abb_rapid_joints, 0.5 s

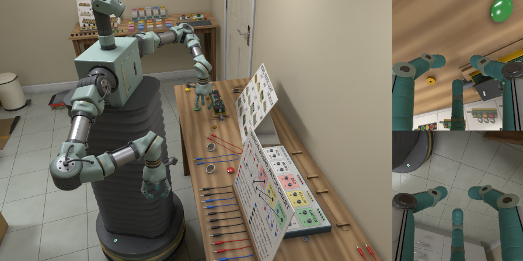R joints 16 75 -30 132 105 -111 157, 303 -384 107, -2 -2 -100, 29 -96 1, 35, tips 0 -25 147, 22 13 147, -22 13 147. L joints 82 64 -109 124 -132 84 149, 369 312 85, 0 0 -100, -33 94 0, 41, tips 0 29 147, 25 -14 146, -25 -14 146. Torso joints 432. Base. Camera 651 -1190 1016, -18 79 -58, 98 19 -4
T_ROB_R: MoveAbsJ [15.6,74.9,-30.3,131.6,105.4,-110.5,156.7], vmax, fine, tool0;
T_ROB_R: g_MoveTo 35.3;
T_ROB_R: Set_thumb [0.0,-25.4,147.0];
T_ROB_R: Set_index [21.8,13.4,146.8];
T_ROB_R: Set_middle [-22.3,13.1,146.9];
T_ROB_L: MoveAbsJ [82.5,63.9,-109.1,123.8,-132.2,83.7,149.0], vmax, fine, tool0;
T_ROB_L: g_MoveTo 41.2;
T_ROB_L: Set_thumb [0.0,28.7,146.5];
T_ROB_L: Set_index [24.7,-14.0,146.4];
T_ROB_L: Set_middle [-24.9,-14.4,146.5];
Set_torso [432.4];
Set_base [0.0,0.0,0.0];

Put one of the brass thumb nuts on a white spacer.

T_ROB_R: MoveAbsJ [15.6,74.9,-30.4,131.7,105.4,-110.6,156.9], vmax, fine, tool0;
T_ROB_R: g_MoveTo 35.1;
T_ROB_R: Set_index [22.0,13.3,147.0];
T_ROB_R: Set_middle [-22.3,13.2,147.0];
T_ROB_L: MoveAbsJ [82.5,64.1,-109.1,124.0,-132.3,83.6,149.1], vmax, fine, tool0;
T_ROB_L: Set_thumb [0.0,28.3,146.4];
T_ROB_L: Set_index [24.8,-14.1,146.3];
T_ROB_L: Set_middle [-24.9,-14.6,146.4];
Set_base [24.9,-15.2,-10.0];
